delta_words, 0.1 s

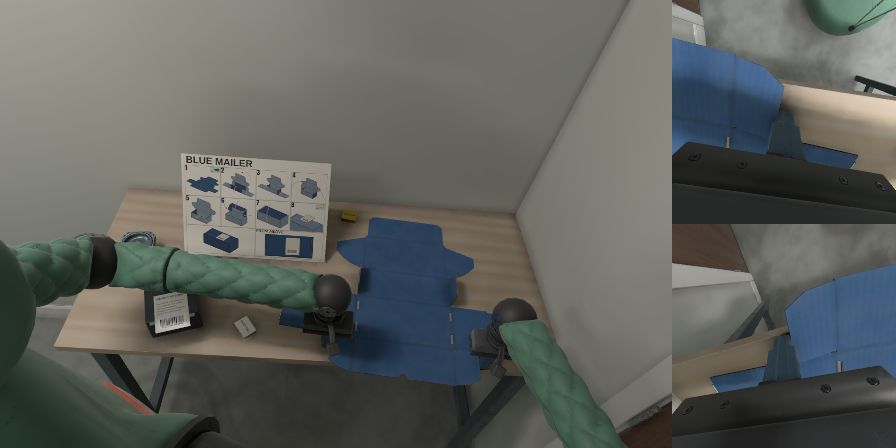R 424 1016 476, 0 100 0, -99 0 11, 0. L 44 1017 519, 1 100 0, -99 1 11, 0. Base. Camera 1882, 5 75 66, 100 -7 0

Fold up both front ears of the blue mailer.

R left 6 up 10 L right 8 up 10 near 1 cw 1 open 1 B500500500
